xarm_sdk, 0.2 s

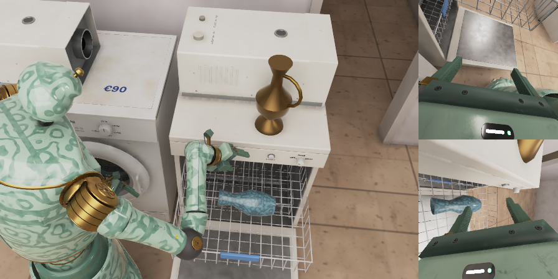R 627 -228 299, 74 -19 -65, 58 -31 75, 77. L 283 22 23, 40 -68 -61, -78 -61 17, 110. Camera 17 -806 1420, 41 49 -77, 78 -63 1
right.set_servo_cartesian([627.0, -228.2, 299.0, 130.8, -6.5, 69.8])
right.set_gripper_position(596)
left.set_servo_cartesian([283.4, 21.8, 22.9, 164.8, -50.8, -40.3])
left.set_gripper_position(850)

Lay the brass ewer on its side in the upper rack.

right.set_servo_cartesian([644.2, -226.5, 335.3, 131.3, -13.9, 63.7])
right.set_gripper_position(542)
left.set_servo_cartesian([283.5, 21.9, 22.9, 164.8, -50.8, -40.3])
